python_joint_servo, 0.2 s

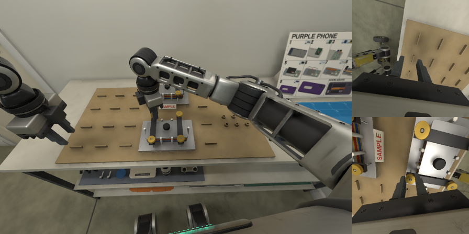R joints 67 6 -69 77 63 -101 137, 469 14 87, 0 0 -100, -96 -29 0, 24. L joints 92 67 -96 118 88 -86 -47, 383 278 133, 1 0 -100, 99 -14 1, 33. Torso joints 366. Base. Head -10 50. Camera 116 -13 474, 63 -11 -77, -17 -99 0
right.servo_j([1.166, 0.101, -1.203, 1.340, 1.093, -1.764, 2.392])
right.gripper.move(0.024)
left.servo_j([1.613, 1.167, -1.681, 2.057, 1.544, -1.498, -0.820])
left.gripper.move(0.033)
torso.move(0.366)
base.move(0.000, 0.000, 0.000)
head.move(-0.169, 0.871)

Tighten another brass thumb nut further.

right.servo_j([1.166, 0.102, -1.203, 1.343, 1.096, -1.765, 2.386])
right.gripper.move(0.016)
left.servo_j([1.613, 1.168, -1.681, 2.058, 1.544, -1.498, -0.820])
